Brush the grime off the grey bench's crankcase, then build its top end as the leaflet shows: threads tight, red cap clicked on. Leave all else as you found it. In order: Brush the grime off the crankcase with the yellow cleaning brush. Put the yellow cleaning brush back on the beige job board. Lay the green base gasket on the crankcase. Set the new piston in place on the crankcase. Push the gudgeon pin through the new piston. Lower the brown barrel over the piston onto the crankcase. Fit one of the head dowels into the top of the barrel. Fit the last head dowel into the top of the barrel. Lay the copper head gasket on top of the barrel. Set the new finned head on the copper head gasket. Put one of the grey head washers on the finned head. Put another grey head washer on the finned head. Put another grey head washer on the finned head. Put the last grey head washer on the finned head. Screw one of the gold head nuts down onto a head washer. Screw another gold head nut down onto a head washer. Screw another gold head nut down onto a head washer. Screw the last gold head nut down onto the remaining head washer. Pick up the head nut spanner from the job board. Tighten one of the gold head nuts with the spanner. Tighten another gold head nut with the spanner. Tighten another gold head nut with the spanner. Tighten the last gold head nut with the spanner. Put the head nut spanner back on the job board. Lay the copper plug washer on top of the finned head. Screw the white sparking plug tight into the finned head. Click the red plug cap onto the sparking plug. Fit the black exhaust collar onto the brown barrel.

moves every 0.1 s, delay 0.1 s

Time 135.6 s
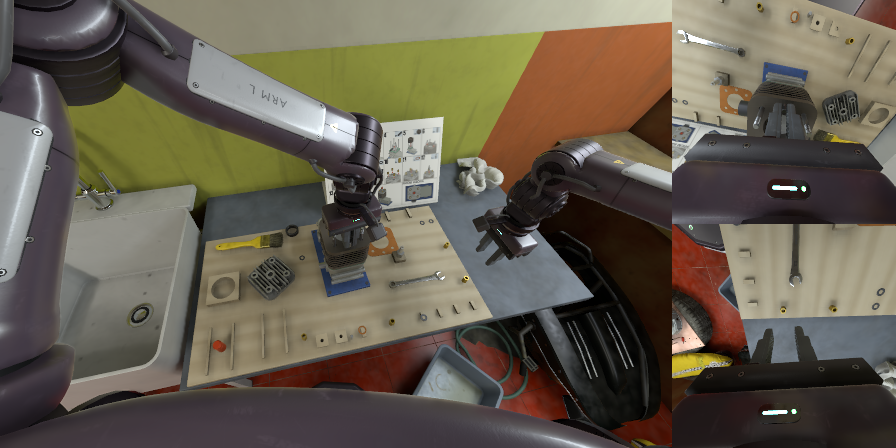C552 R594642333500600500474500597030e621549269 L507624332500600501406500465007e450512302 E503552

L499511499
L499512499
L499514499500501500500
L498515499
hold
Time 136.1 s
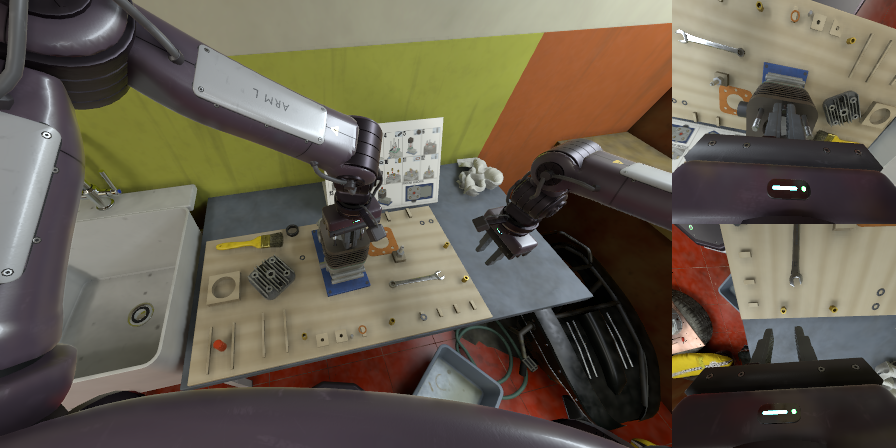C552 R595642334500600500474500597030e621550270 L507626332500600501406501466007e451513303 E503552

hold
hold
L498509499
L498506499
L497503499
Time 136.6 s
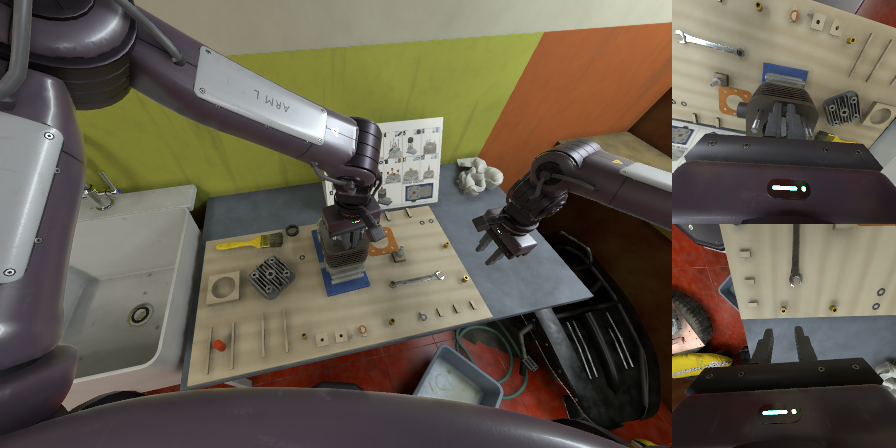C552 R595642334500600500474500597030e621549270 L507626332500600501406500466007e450513303 E503552

L497501500500500500511
hold
hold
hold
hold
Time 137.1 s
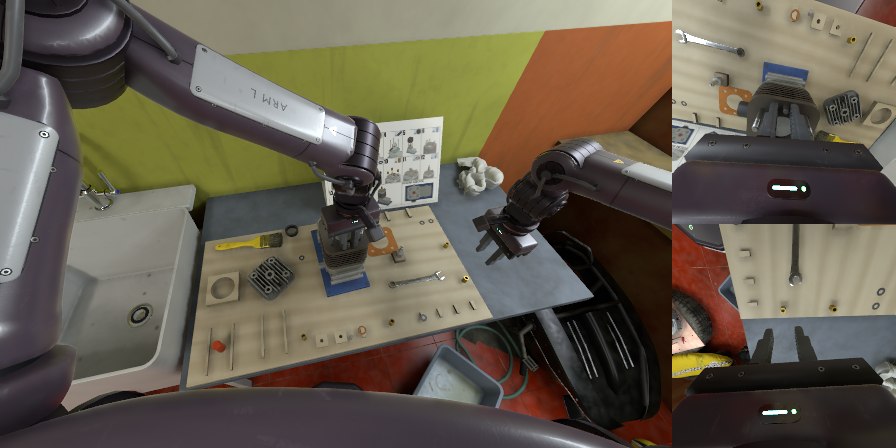C553 R594642333500600500474500597030e621549269 L507626332500600500406500466017e450512302 E503552

L497500498
R498499498500500500492
R494499496500498500500 L498494498
R488499493500496500500 L498487499
R477499488500493500500 L499475499
R467500484500490500500 L497466498500499500512
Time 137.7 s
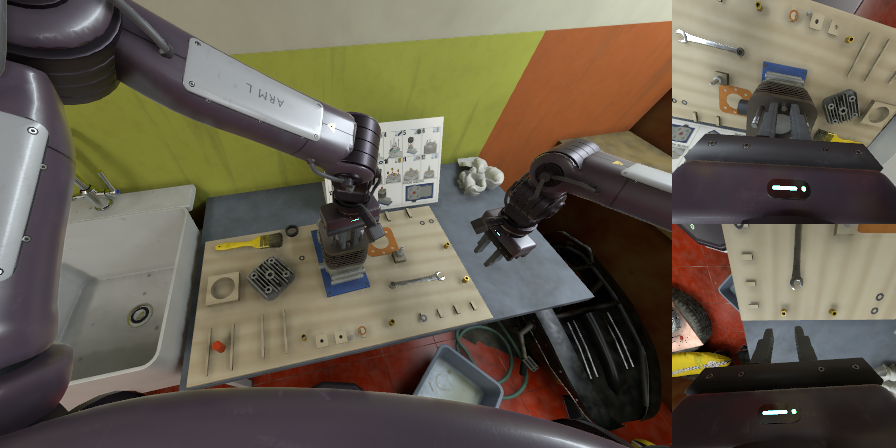C553 R591642331500600499470500595023e621549268 L506622331500600500406500466018e448509299 E503552

R458502479500487500500 L486466500500495500500
R451505476500485500500 L473471502500491500500
R448508475500484500500e489501517 L458479504500485499500
R449512475500484500500 L446487505499480499500
R450516476500484500500 L442496506499479500500
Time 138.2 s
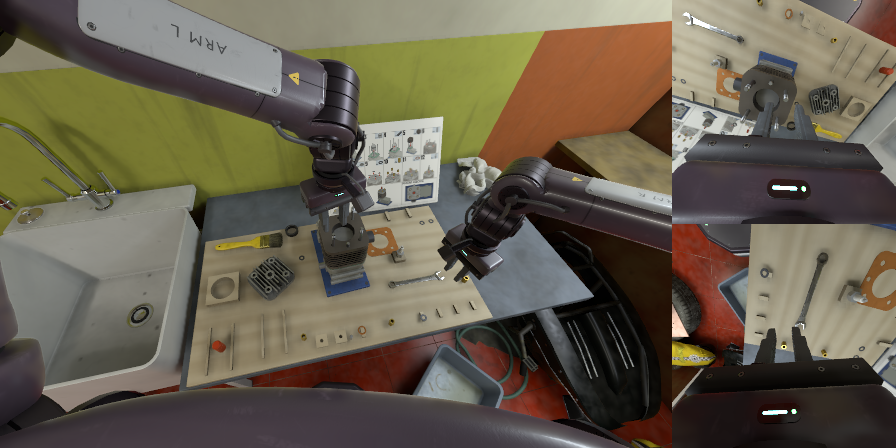C553 R566645319500600500445500584022e617551276 L492607333501600501414501449030e431502293 E503552

R451518476500483500500 L442505506500479500500e456513497
R453518476500483500500 L444512505500479500500e449530502
R452518476500484500500 L444517505500479500500e450537502
R451519476500484500500 L444520505500479501500e455536498
R451519476500484501500 L444520505500480501500
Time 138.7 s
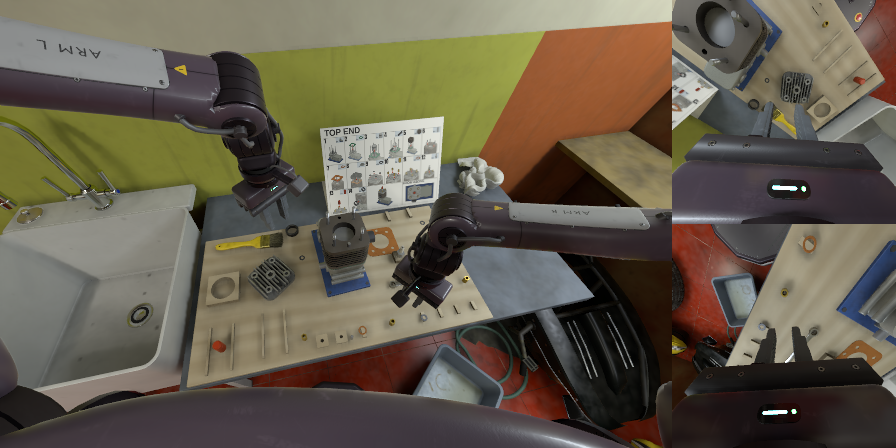C553 R540655306501600500422501562022e602558291 L461612337501600500441501419030e404516291 E503552

R452518476500484501500 L445520505500480500500
R455517476500484500500 L447519505500479500500e471525487
R460516478500486500500e458514518 L446519504500479501500e474526487
R467513483500489501500 L447518505500480501500
R478508489500493501500 L454516504500482500500
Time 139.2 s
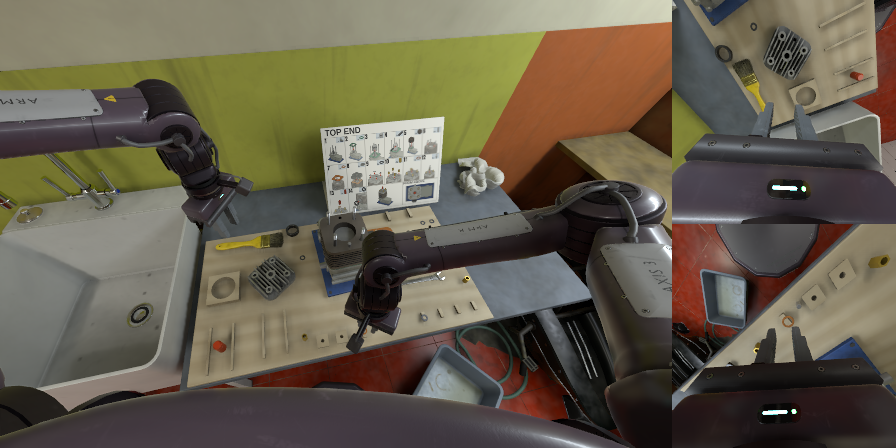C553 R517664295501600499408501539022e584565301 L434622340501600500474500403030e390526284 E503552

R488505492500495500500 L463514503500485500500e487518492
R495502496 L475509502500490501500e492515496
L485505501501494501500
L494501500
hold
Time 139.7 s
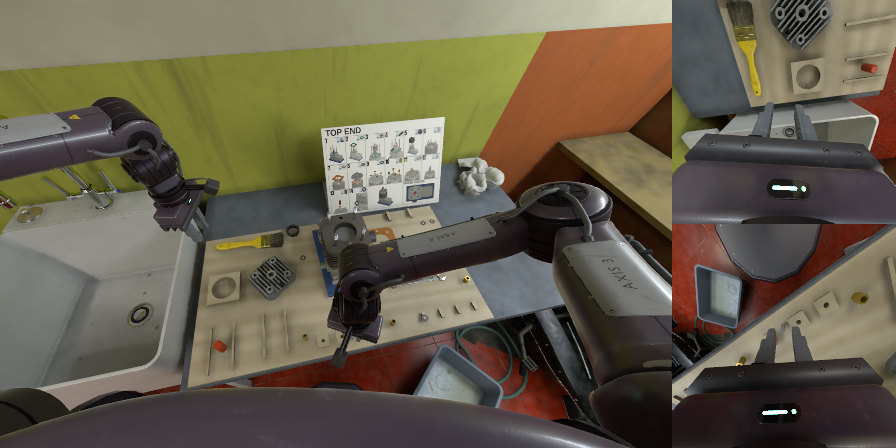C553 R510667291501600499405501531022e576568303 L415629342501600500498500400030e384534279 E503552

hold
hold
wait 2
R502500499 L502499499
R503500500 L504499499
hold
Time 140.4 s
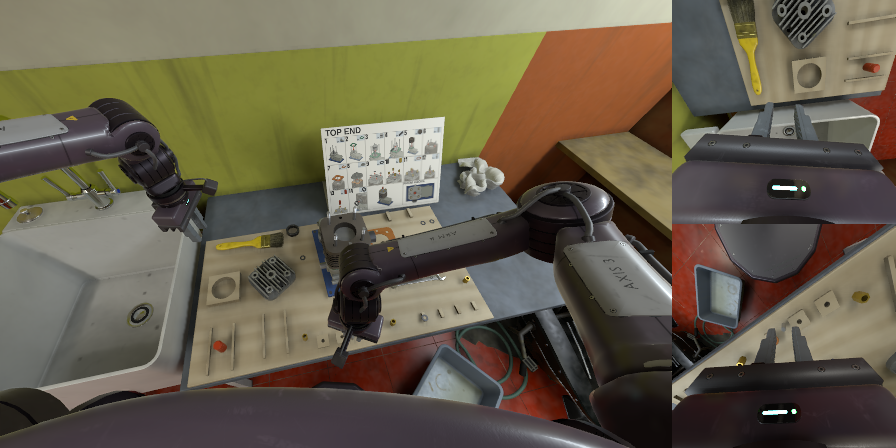C553 R510667292500600499405501531022e577568303 L415629342501600501499501400030e384534279 E503552

hold
hold
R500505499501500500500
R500511499
R501513499501500501500
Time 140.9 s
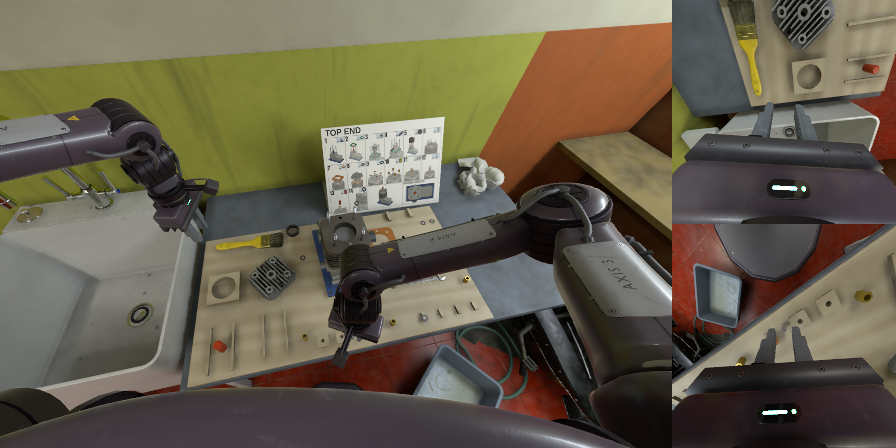C553 R510669292501600500405501531022e576570302 L415629342501600501499501400030e384534279 E503552

R501512499
R501507499
hold
hold
R501499499500500500478
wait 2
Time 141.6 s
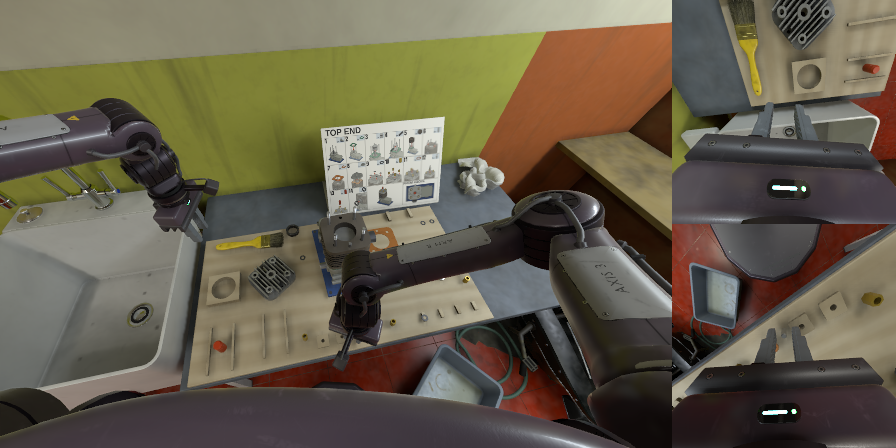C553 R510673292500600500405500531022e577571302 L415629342501600501499501400030e384534279 E503552

hold
hold
hold
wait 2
R500494499
R500486500
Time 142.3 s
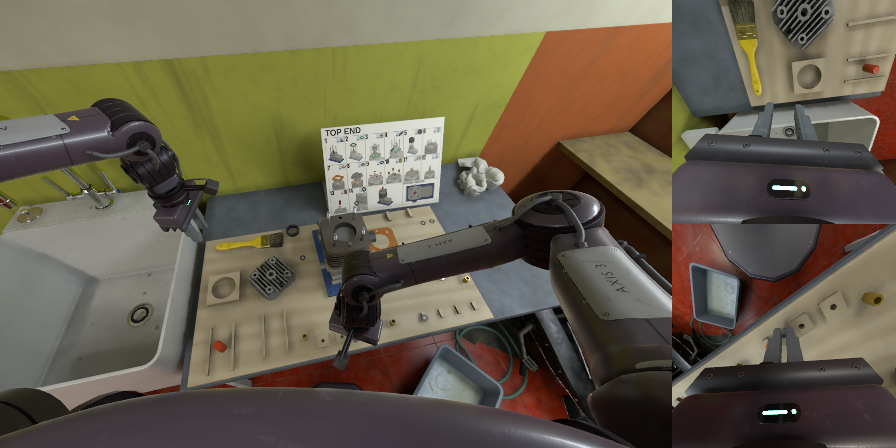C553 R511673292500600500405500531006e577571302 L415629342501600501499501400030e384534279 E503552

R500474503500501500500
R500463508500503500500e502474505
R499455515500505500500e499459507
R498449522500507500500e498450506
R497446524500508500500e497447502
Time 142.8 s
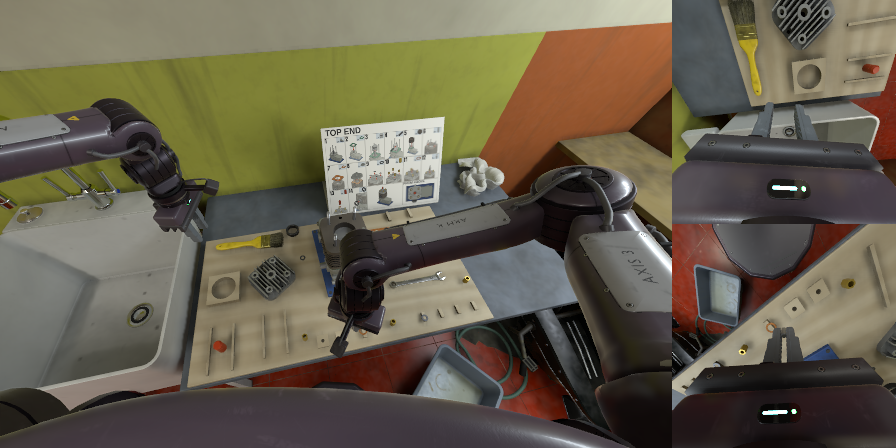C553 R510657296499600501406499535006e577559304 L415629342501600501499501400030e384534279 E503552

R497446524499508500500e497445497
R498447524499508500500e496447493
R498447524500508500500e496451489
R497446525500508500500e495456488
R497449526500508500500e493462487
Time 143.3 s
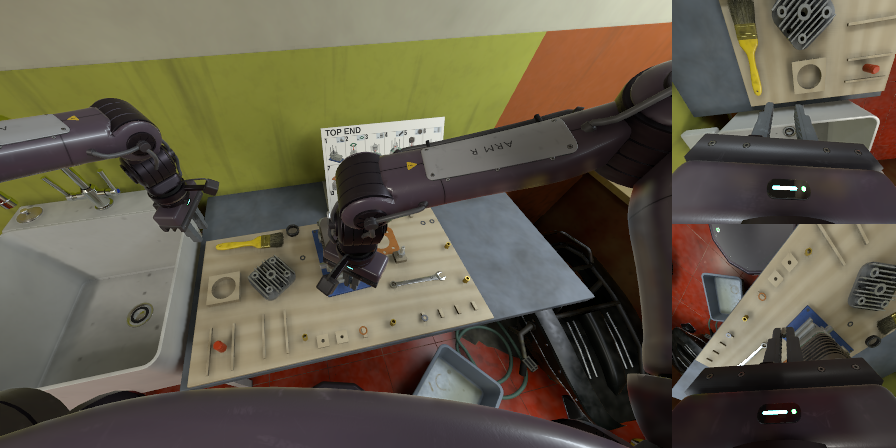C553 R508624312500600500414499551006e576525300 L415629342501600501499501400030e384534279 E503552

R497455533500508500500e488468489
R496464541500509500500e482480494
R494481549500509500500e475495503
R494496554500509500500e469506509
R495505550500507500500e468511510
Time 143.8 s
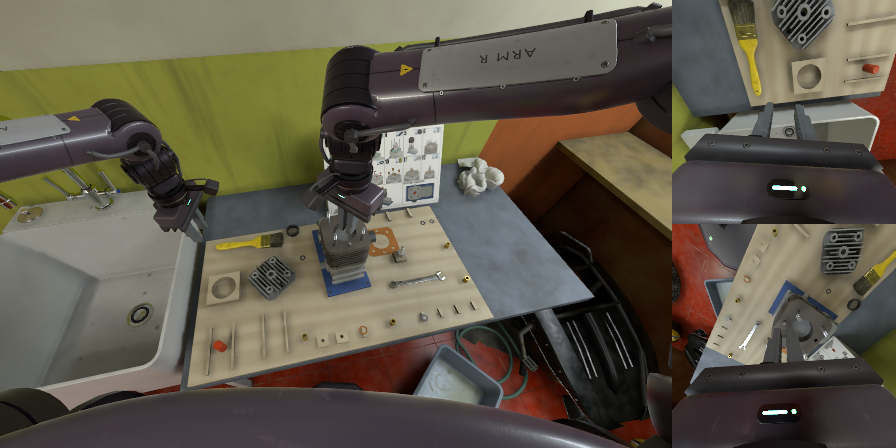C553 R505606332500600500423500563006e569516297 L415629342501600501499501400030e384534279 E503552

R496508541501506500500
R498506527 L501498498
R500504514501502500500
R501502505
hold
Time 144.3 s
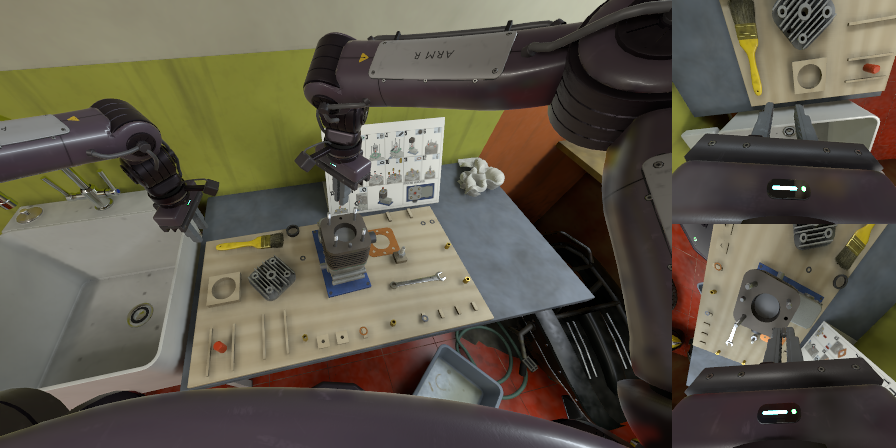C553 R503608351500600500429500571006e557520300 L416629341501600501499501400030e384534278 E503552

hold
hold
hold
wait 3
R501504498
R501508498500501500500
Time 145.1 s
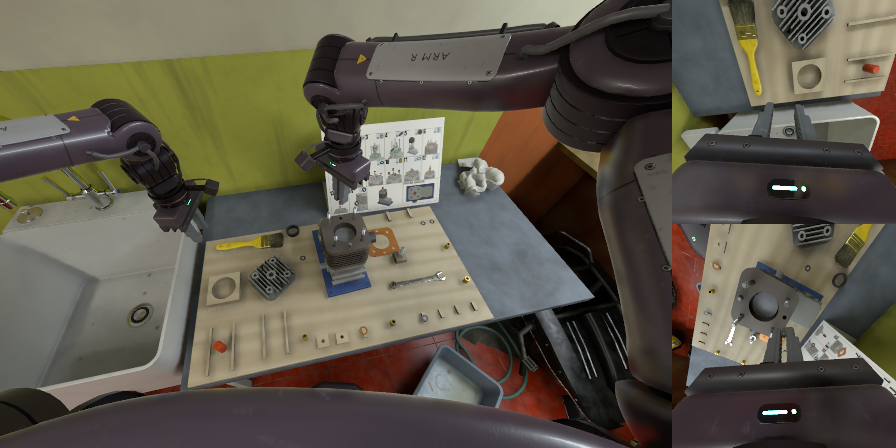C553 R503609352500600500429500571006e556521301 L416629342501600501499501400030e384534278 E503552

R502514498
R501518499501501500500
R501519500
R501518499500501500500
R501514499
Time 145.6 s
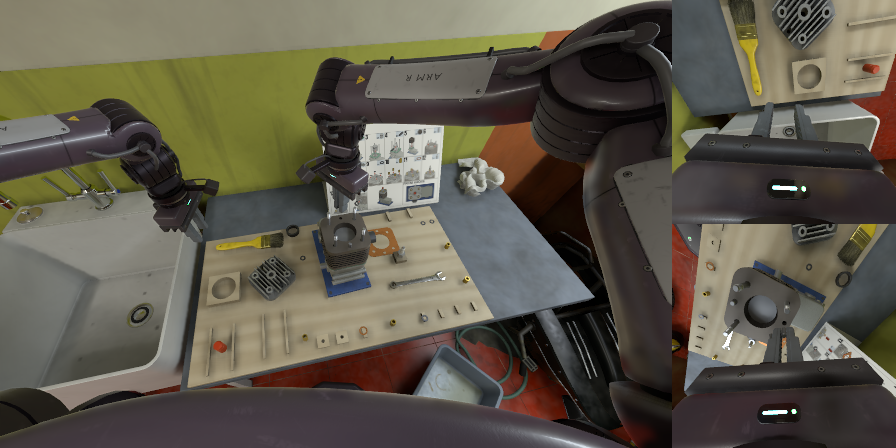C553 R503617352500600500430500572006e556525302 L416629342501600501499501400030e384534278 E503552

R501510498
R502505498
R502501498
hold
hold
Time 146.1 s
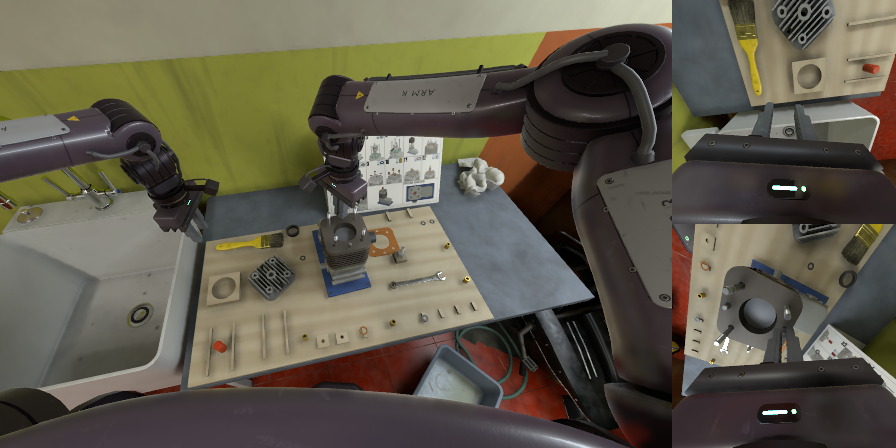C553 R503622352500600500431500572006e556528303 L416629342501600501499501400030e384534278 E503552

hold
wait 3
R501498499501500501500
R501498500
hold
hold
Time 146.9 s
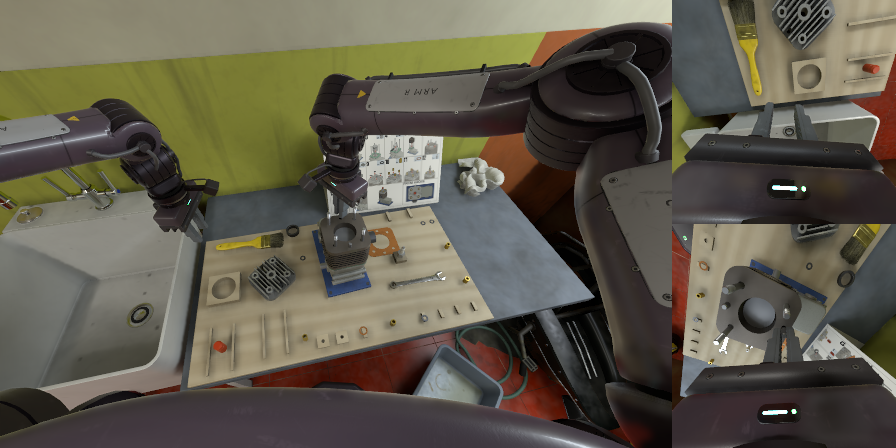C553 R503622352499600501431499572006e557528303 L416629342501600501499501400030e384534278 E503552

hold
R501501498
R501502498
R502503498
R502504498
R501505499
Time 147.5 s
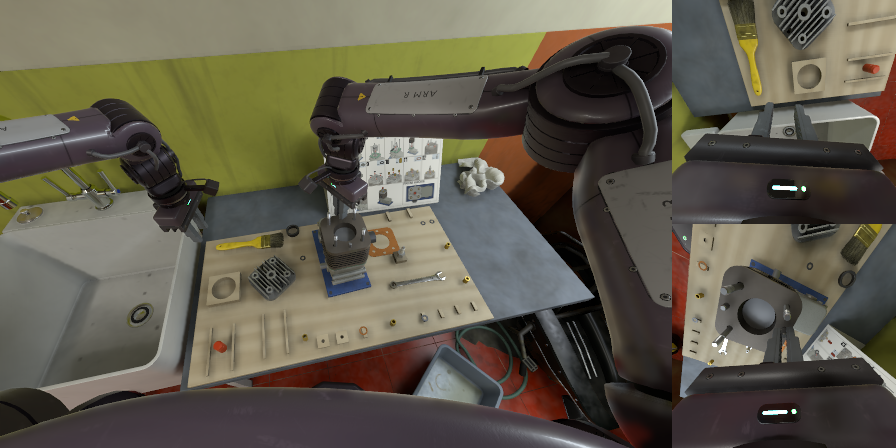C553 R503623352499600501431499572006e557529304 L416629342501600501499501400030e384534278 E503552

R501505499
R501505499
R501506498
R501507498
R501508498
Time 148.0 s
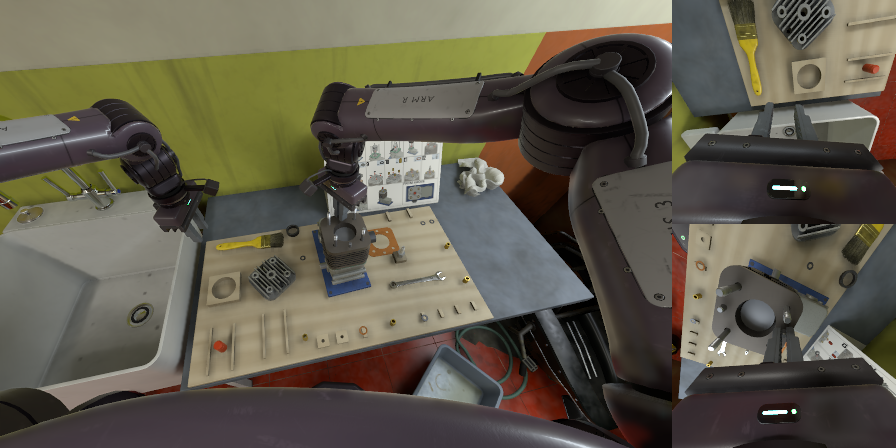C553 R503625352499600501431499572006e557530304 L416629342501600501499501400030e384534279 E503552

R501509498
R501511498
R501513498
R502515498
hold
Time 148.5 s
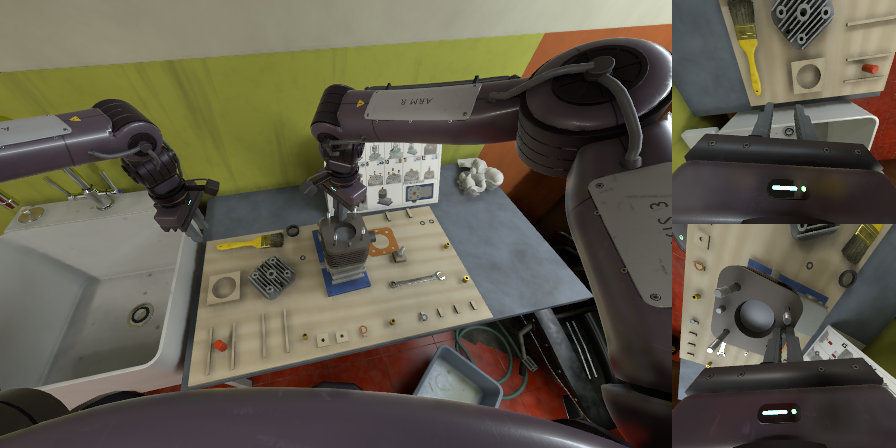C552 R502625353499600502431498572007e556531305 L415629342501600501499501400030e384535280 E503552

R502515498
hold
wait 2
R502510498
R502507498
R502504498
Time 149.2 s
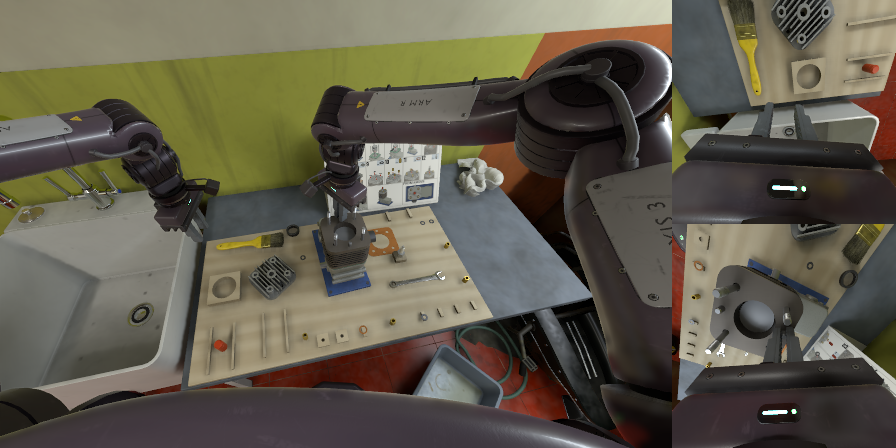C552 R503626353499600501431499572006e556531305 L416629343501600501499501400030e384534280 E503552

R502501498500500500511
R502500498
hold
hold
hold
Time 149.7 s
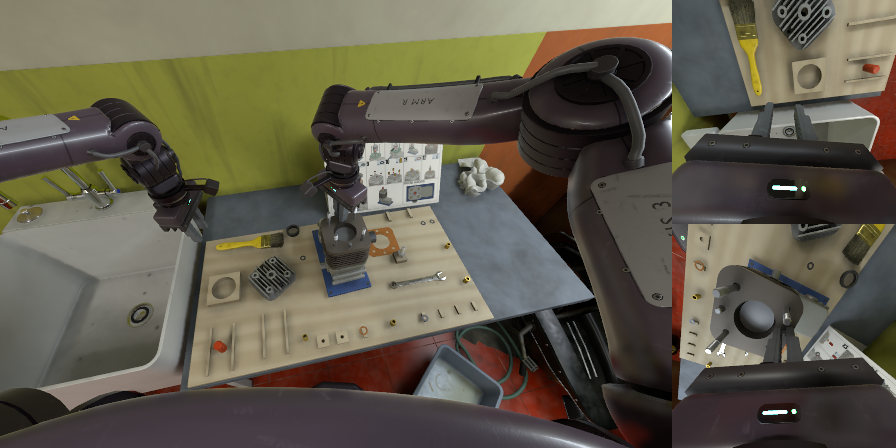C553 R503626352499600501431499572010e557531304 L416629342501600501499501400030e384534278 E503552

R501500498
R501499498
R501493498
R501485499
R501472499e495485495
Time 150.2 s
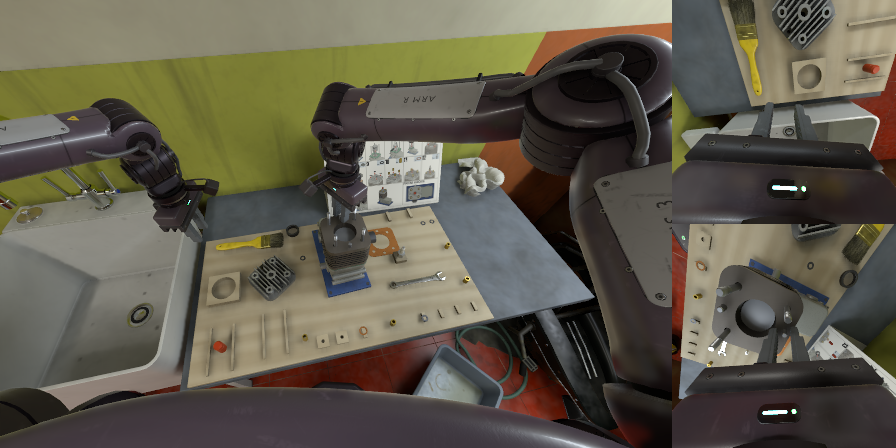C553 R503623352499600501431499572017e557529304 L416629342501600501499501400030e384534278 E503552

R502463499500502500521e495480493
R505469500500510500500
R508480501500519500500
R511489503499525500500e501498499
R512494504499530501500e501498499
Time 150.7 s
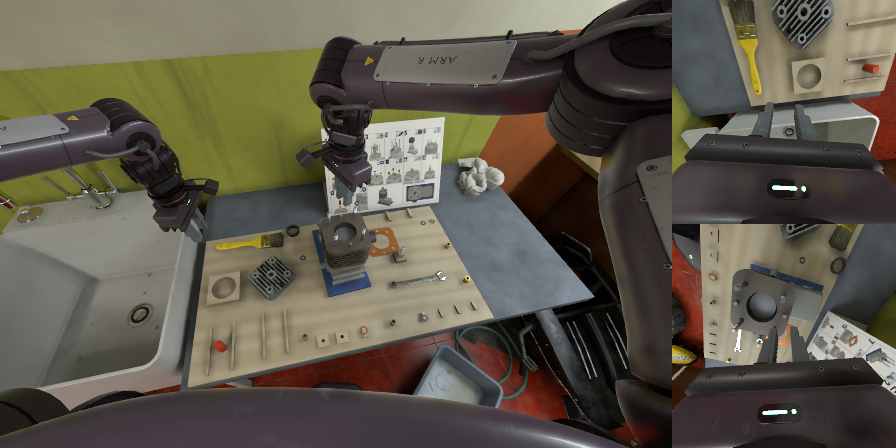C553 R506609353500600501452499588027e559522301 L416629342501600501499501400030e384534279 E503552

R512496503500531501500e502501501
R512497502500531500500e502500500
R512497502500532500500e501500500
R512496503500532500500e501500500
R512496503500531500500e501500500
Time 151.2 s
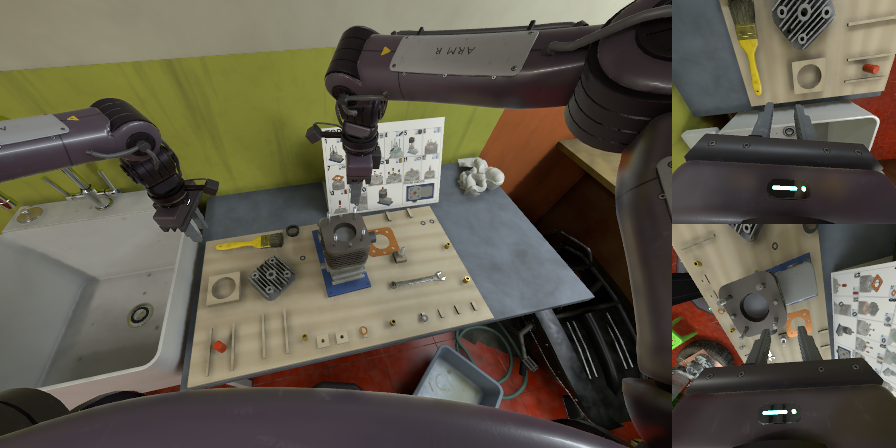C553 R512607356500600501511499599038e562521300 L415629342501600501499501400030e384534278 E503552

R513497503500531500500e502502501
R513497503500532500500e501500500
R512498503500531501500e500501501
R511498502500531501500e500501501
R511499502500532500500e499502501
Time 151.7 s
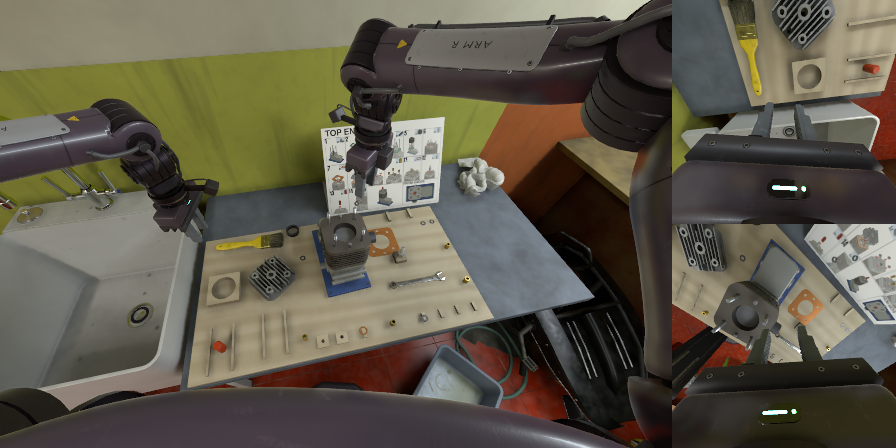C553 R518606358499600501566500575038e565520300 L415629342501600501499501400030e384534278 E503552

R510500502500532500500e500505502
R510502502500531500500e500504502
R510502502500531500500e499503502
R511505503500529500500e501507503
R519522505500519500500e505517506
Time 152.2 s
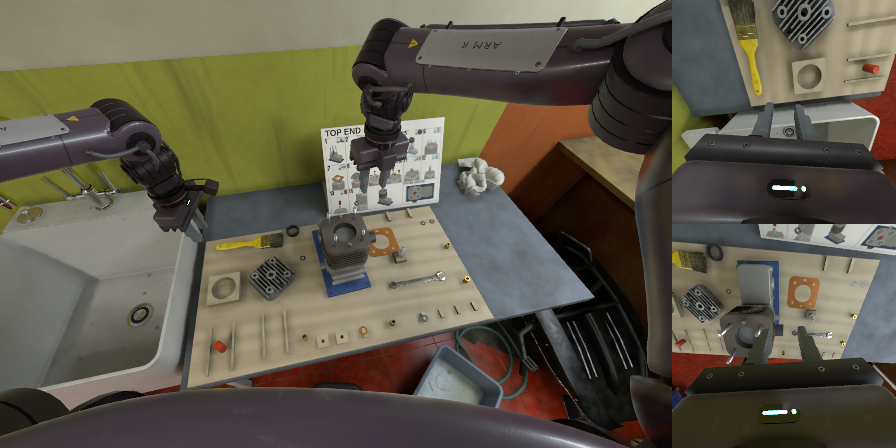C553 R523608361500600501597500525038e567522300 L415629342501600501499501400030e384534278 E503552

R526541508
R527553509
R523557508500500501500
R520558506
R519557506
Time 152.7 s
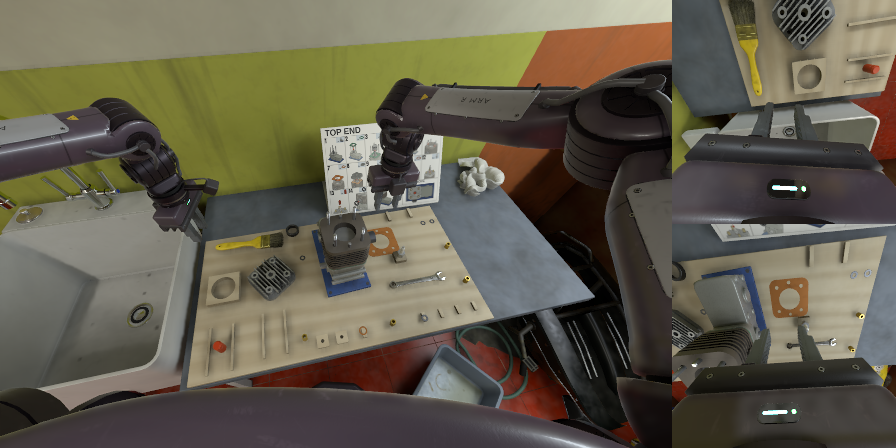C553 R535636365499600500598501519038e571538304 L415629342501600501499501400030e383534278 E503552

R520558506
R520557506
R518551505e488546502
R515543504
R512531502
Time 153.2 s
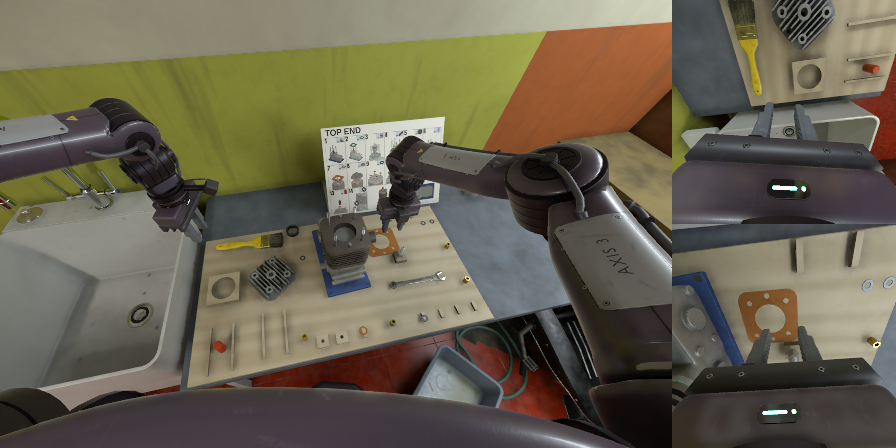C553 R545666369499600500598501519038e567561305 L415629342501600501499501400030e383534278 E503552

R506517501
R504507500
hold
hold
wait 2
R501504496
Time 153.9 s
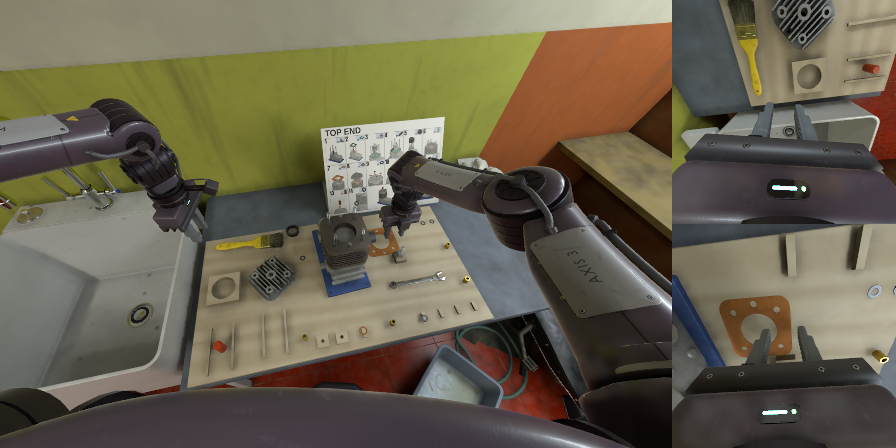C553 R547671370499600500598501519038e565565305 L415629342501600501499501400030e383534278 E503552

R501509494500501499500
R501512495
R500511497
R500506498
hold
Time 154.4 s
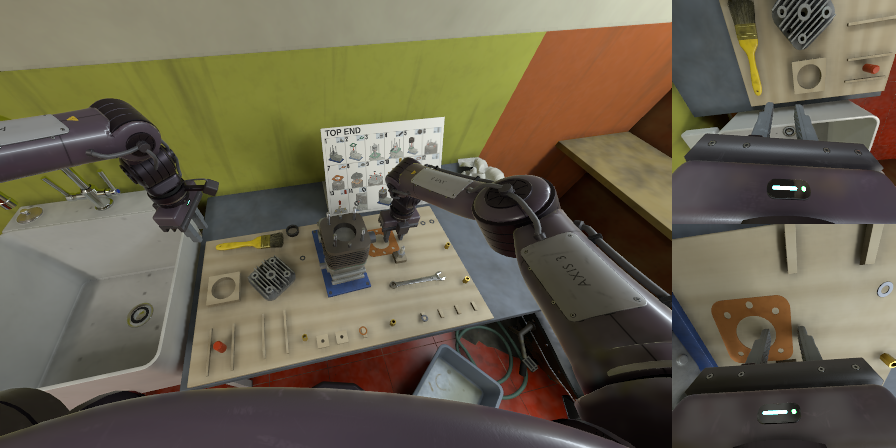C553 R547676369500600500598500519038e562569305 L415629342501600501499501400030e383534278 E503552

hold
hold
R502500497500500500461
hold
hold
hold
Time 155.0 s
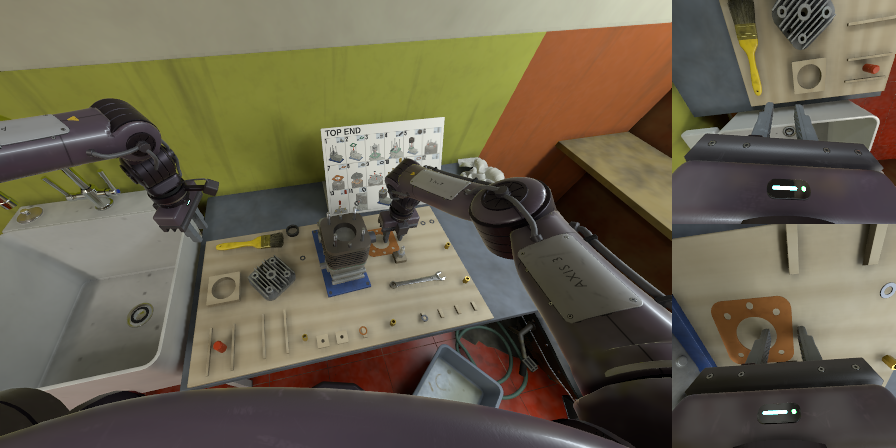C553 R547676370500600500598500519038e562569305 L415629342501600501499501400030e384534278 E503552

hold
hold
hold
hold
R501494498
R502486498
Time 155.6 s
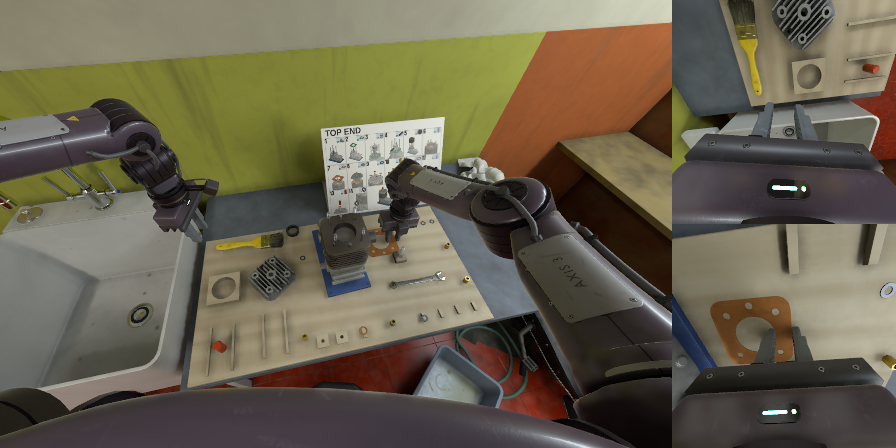C553 R547676369500600500598500519023e563568305 L415629342501600501499501400030e383534278 E503552

R505473500
R509461503
R517452507500499500500
R521448511
R521446511499499501500
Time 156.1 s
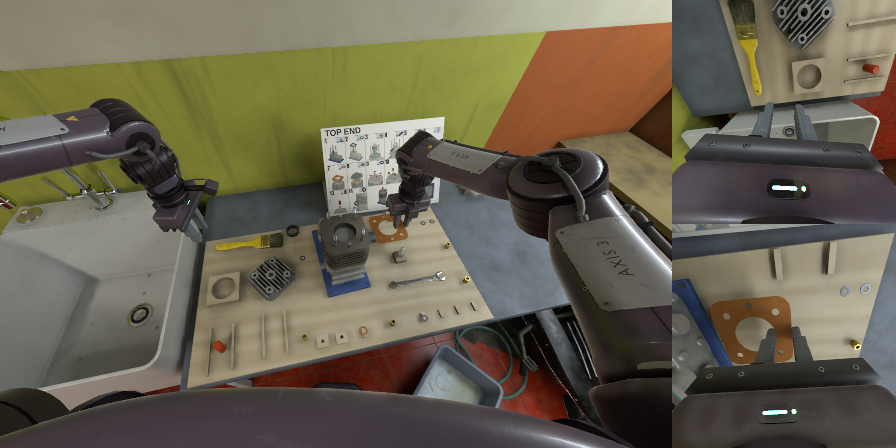C553 R553654374501600500598499520023e570555306 L415629342501600501499501400030e383534278 E503552

R516445508499498501500e497472501
R503445500500498500500e499466498
R489445491e503467496
R476450483500499500500
R467456478
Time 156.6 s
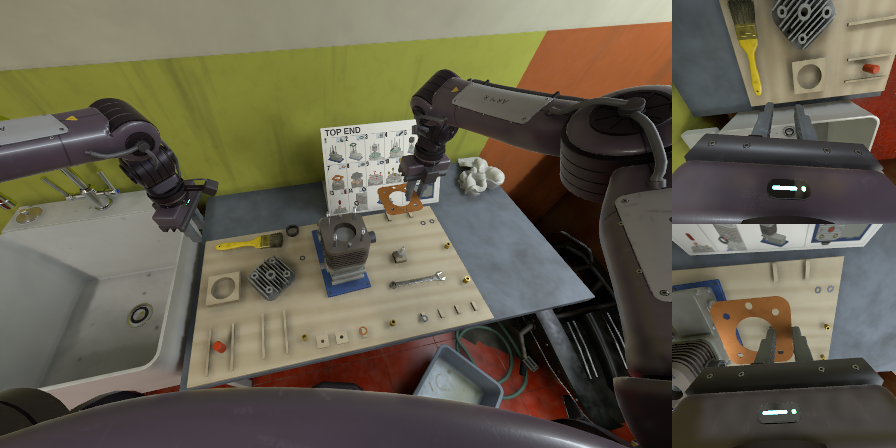C553 R553627374500600500598500522023e573540304 L415629341501600501499501400030e383534278 E503552

R461463475499499500500e493474495
R457468475e486471494
R453477474500499500500e482477496
R451485474e481488499
R455492477e479492501
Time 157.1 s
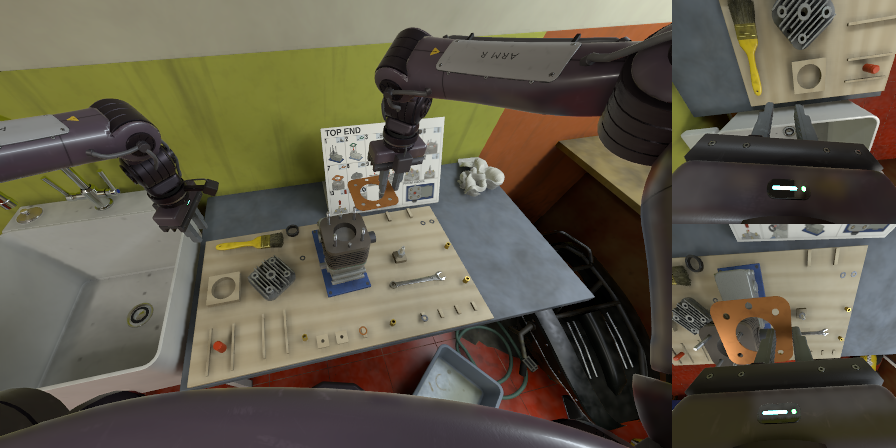C553 R529610361501600500597499524023e571524300 L415629342501600501499501400030e383534278 E503552

R463497481e478492500
R474499486
R485500491
R494499495
hold
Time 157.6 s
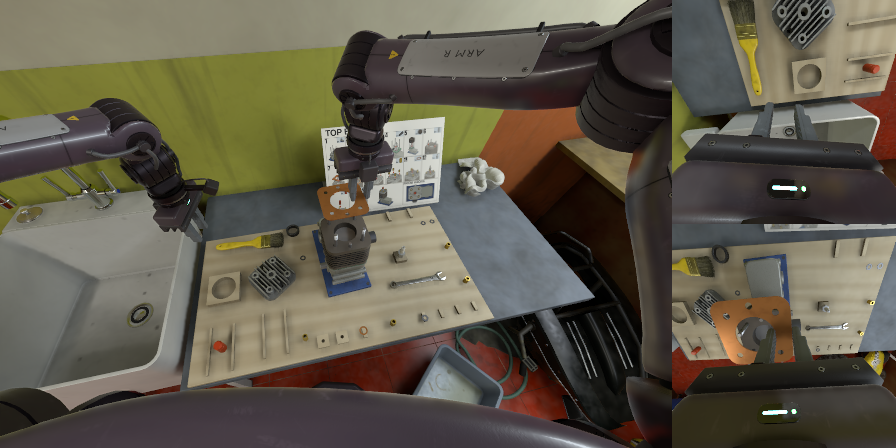C553 R513609354501600500597499524023e564521300 L416629342501600501499501400030e384534278 E503552

hold
hold
R502501493
R503503487
R505505481499499501500
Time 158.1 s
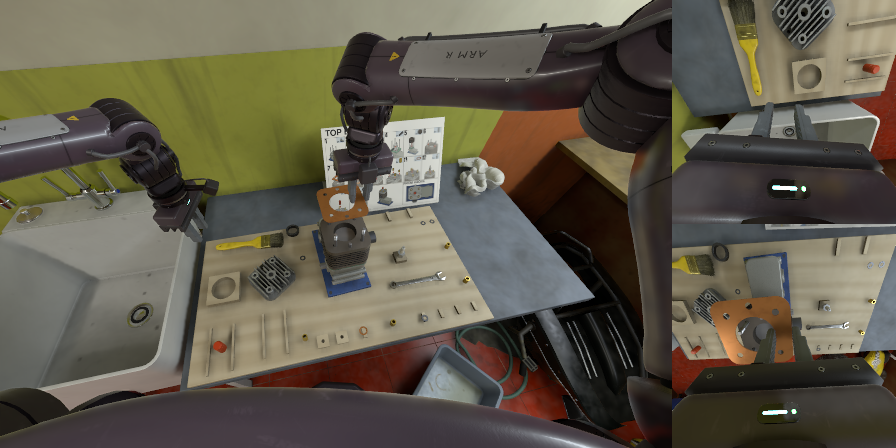C553 R513609352501600500597499524023e564521300 L416629342501600501499501400030e384534278 E503552

R506507478
R506508482
R504507488500499500500
R501504494
hold
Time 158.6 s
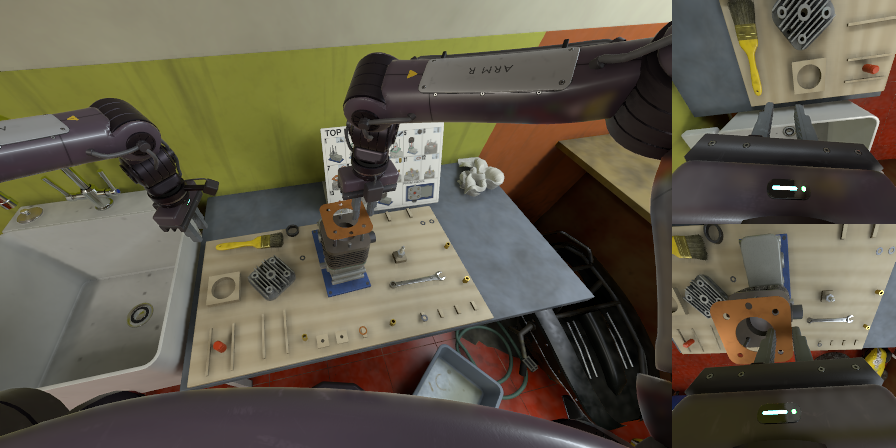C553 R515614344500600499597500526023e571522300 L415629342501600501499501400030e383534278 E503552

hold
R502499498
hold
hold
hold
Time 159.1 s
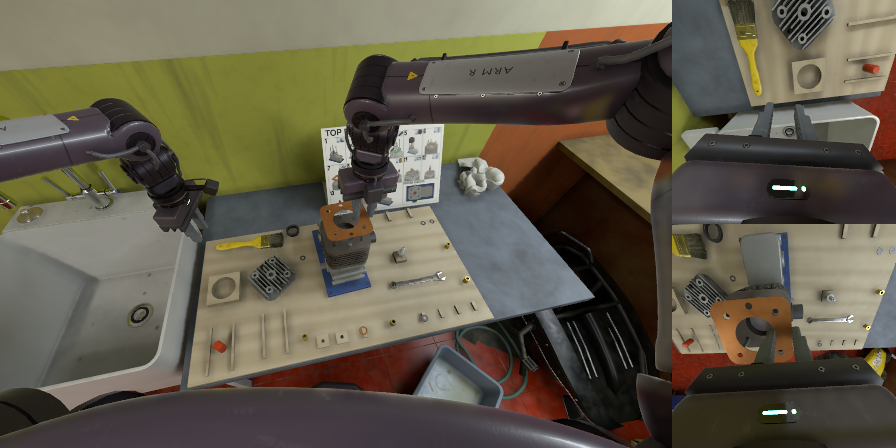C553 R515614344500600499597500526023e572522299 L415629342501600501499501400030e384534278 E503552

R502499499
hold
hold
R501499498
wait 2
R500499499
hold
